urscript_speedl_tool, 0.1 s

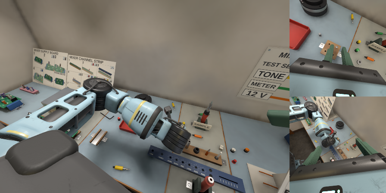R 214 90 131, -39 61 69, 71 -27 65, 110. L 111 457 345, 7 69 72, 99 1 -11, 26. Base. Head 30 38. Camera 537, 0 62 79, 100 0 0

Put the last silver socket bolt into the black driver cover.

speedl(in_tool([0.000, 0.000, 0.000, 0.00, 0.00, 0.00]), a=5) # right
rq_move(0) # right
speedl(in_tool([0.000, 0.000, 0.000, 0.00, 0.00, 0.00]), a=5) # left
rq_move(196) # left
set_base([0.000, 0.000, 0.00])
set_head([0.00, 0.00])
